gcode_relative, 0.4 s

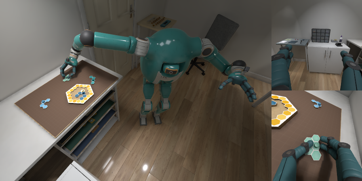R 54 -787 895, 67 -41 -62, -28 -91 30, 17, tips 0 -18 145, 12 17 146, -12 16 146. L 470 217 1111, 82 -57 -7, -57 -82 -3, 126, tips 0 75 145, 12 -74 147, -12 -74 147. Base. Camera 828 -376 1596, -64 11 -76, 11 99 5

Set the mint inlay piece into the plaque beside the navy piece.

T1 G91 G1 X0.1 Y0.1 Z-1.6 A0.0 B0.0 C0.0 S6.5
T1 M100 (thumb) 0.0 6.4 -0.3
T1 M100 (index) 0.0 -6.9 0.0
T1 M100 (middle) 0.0 -3.3 -0.7
